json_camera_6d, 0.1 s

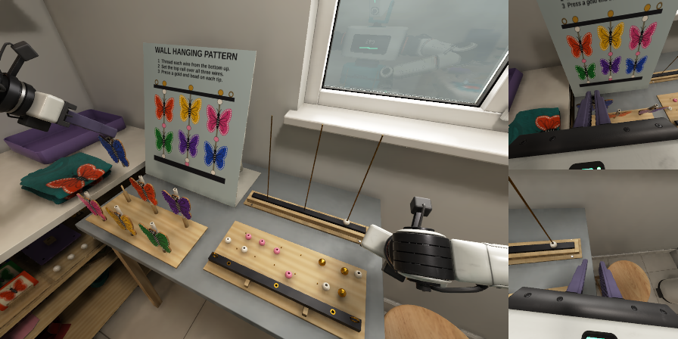R 327 203 505, 39 34 86, 78 38 -50, 28. L -383 -100 547, 30 18 94, 91 26 -34, 8. Base. Camera 1249, 0 -80 -60
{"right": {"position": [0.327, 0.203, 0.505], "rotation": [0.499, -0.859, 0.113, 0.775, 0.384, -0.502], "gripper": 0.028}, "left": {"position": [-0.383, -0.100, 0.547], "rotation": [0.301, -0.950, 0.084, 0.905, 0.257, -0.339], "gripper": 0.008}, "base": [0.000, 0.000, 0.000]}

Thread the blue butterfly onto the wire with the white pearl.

{"right": {"position": [0.356, 0.229, 0.488], "rotation": [0.500, -0.858, 0.116, 0.773, 0.382, -0.506], "gripper": 0.028}, "left": {"position": [-0.337, -0.109, 0.526], "rotation": [0.301, -0.950, 0.083, 0.905, 0.257, -0.340], "gripper": 0.000}, "base": [0.000, 0.000, 0.000]}
